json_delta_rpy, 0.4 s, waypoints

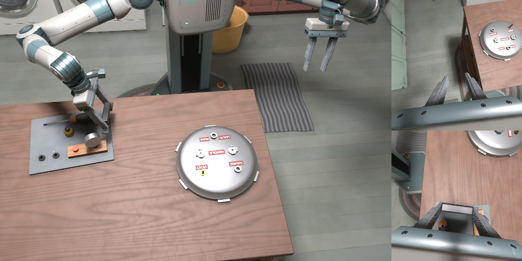R 455 -439 90, 7 27 -96, 98 -22 1, 87. L 516 310 245, 34 -10 -93, -16 -99 5, 52. Base. Camera 1210 -301 1109, -52 14 -85, 22 97 3

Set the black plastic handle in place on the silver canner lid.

{"right": {"position": {"x": 69.2, "y": 111.8, "z": 19.0}, "rotation": {"roll": -4.6, "pitch": -4.2, "yaw": -27.3}, "grip": 0.60}, "left": {"position": {"x": 0.8, "y": 0.0, "z": -0.6}, "rotation": {"roll": 0.0, "pitch": 0.1, "yaw": 0.0}}}
